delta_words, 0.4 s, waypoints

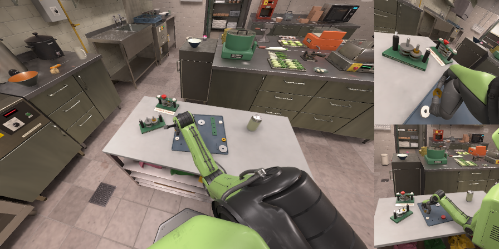R -63 590 470, -9 100 -2, -19 0 98, 9, tips 18 29 107, 18 63 108, 6 44 67, -10 41 59. Head -28 49. Camera 633, 0 75 66, 100 0 0

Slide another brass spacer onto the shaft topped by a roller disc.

R left 110 up 40 away 40 ccw 14 close 9t500506497i501493496m500501497r500501499
